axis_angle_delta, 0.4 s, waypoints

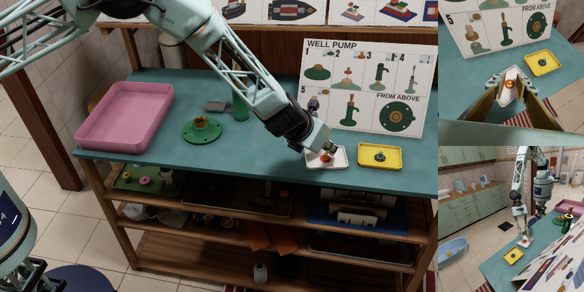R 996 468 69, 33 54 -77, 85 -53 -1, 33. Base. Camera 981 -469 935, -25 69 -67, 96 25 -11

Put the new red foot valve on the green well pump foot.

position: 0.3 0.7 -2.8; rotation: 0.42 -0.83 -0.37 0.2; gripper: 3.2
base: 0.0 0.0 0.0
